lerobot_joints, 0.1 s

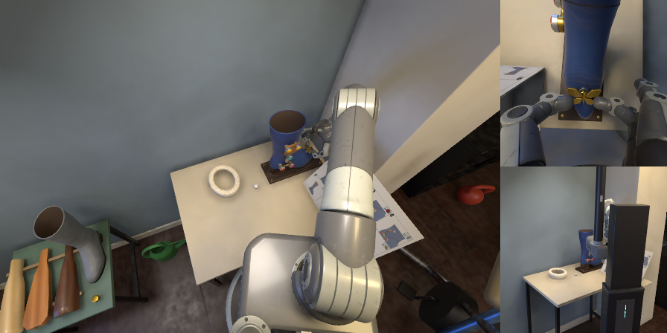R joints 8 76 -15 60 -119 -81 140, 673 -72 104, -18 41 -90, 89 45 2, 31, tips 0 -29 157, 30 97 176, 0 26 159, -30 96 176. Torso joints 892. Base. Head 5 59. Camera 7 162 1006, 52 5 -86, 9 -100 0
{"j1.pos": 7.6, "j2.pos": 75.7, "j3.pos": -15.2, "j4.pos": 60.4, "j5.pos": -118.5, "j6.pos": -80.7, "j7.pos": 139.9, "grip.pos": 20, "thumb_x.pos": 0.0, "thumb_y.pos": -28.6, "thumb_z.pos": 156.7, "index_x.pos": 30.3, "index_y.pos": 97.2, "index_z.pos": 175.7, "middle_x.pos": 0.0, "middle_y.pos": 25.8, "middle_z.pos": 159.4, "ring_x.pos": -30.3, "ring_y.pos": 95.6, "ring_z.pos": 175.8, "t1.pos": 891.9, "forward.pos": 0.0, "left.pos": 0.0, "turn_left.pos": 0.0, "pan.pos": 5.0, "tilt.pos": 58.9}

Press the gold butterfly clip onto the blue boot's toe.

{"j1.pos": 7.2, "j2.pos": 76.3, "j3.pos": -15.1, "j4.pos": 60.7, "j5.pos": -118.5, "j6.pos": -80.0, "j7.pos": 139.6, "grip.pos": 11, "thumb_x.pos": 0.0, "thumb_y.pos": -21.6, "thumb_z.pos": 155.2, "index_x.pos": 30.3, "index_y.pos": 97.5, "index_z.pos": 175.7, "middle_x.pos": 0.0, "middle_y.pos": 12.8, "middle_z.pos": 154.9, "ring_x.pos": -30.3, "ring_y.pos": 96.2, "ring_z.pos": 175.4, "t1.pos": 891.1, "forward.pos": 0.0, "left.pos": 0.0, "turn_left.pos": 0.0, "pan.pos": 5.0, "tilt.pos": 58.9}
